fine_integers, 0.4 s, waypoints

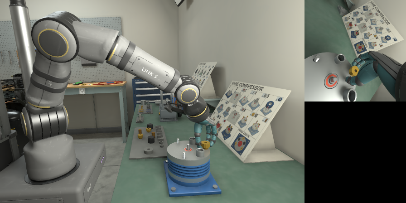R 535 24 112, -2 -2 -100, 82 57 -3, 35, tips 13 15 104, 20 63 105, 5 63 105. Base. Camera 360 -504 368, 2 98 -20, 100 -3 -4
53500,2443,11174,-14585,-27703,458,3508,1262,1531,10429,2016,6274,10483,509,6324,10488,0,0,0

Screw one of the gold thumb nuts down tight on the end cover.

53750,2270,11704,1533,-31361,53,3237,1262,1830,10428,2016,6025,10483,509,6075,10488,3,-21,-1
